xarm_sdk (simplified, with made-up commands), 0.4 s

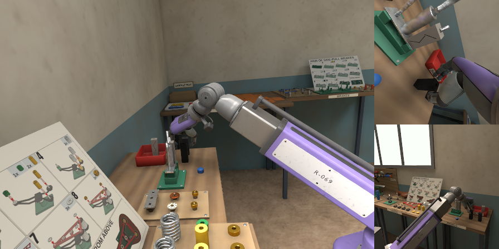R 485 -433 888, -13 -45 -88, 96 -29 0, 42, tips 15 19 122, 24 76 123, 6 76 123, -8 31 78, -18 32 70. Base. Camera 632 365 1181, -20 -94 -26, -97 23 -9
arm.set_servo_cartesian([484.9, -433.5, 888.0, -180.0, 27.8, 73.2])
arm.set_gripper_position(385)
arm.move_thumb(14.6, 18.6, 122.0)
arm.move_index(23.7, 75.8, 122.9)
arm.move_middle(6.4, 75.8, 122.9)
arm.move_ring(-8.2, 30.9, 78.4)
arm.move_little(-18.2, 32.0, 70.1)
base.move(0.0, 0.0, 0.0)

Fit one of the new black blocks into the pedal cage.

arm.set_servo_cartesian([484.9, -433.1, 879.8, -179.9, 28.0, 73.3])
arm.move_thumb(14.6, 18.9, 121.9)
arm.move_index(23.7, 75.1, 122.9)
arm.move_middle(6.3, 75.1, 122.9)
arm.move_ring(-8.2, 30.9, 78.2)
arm.move_little(-17.8, 32.4, 69.7)
base.move(0.0, 0.1, 0.0)
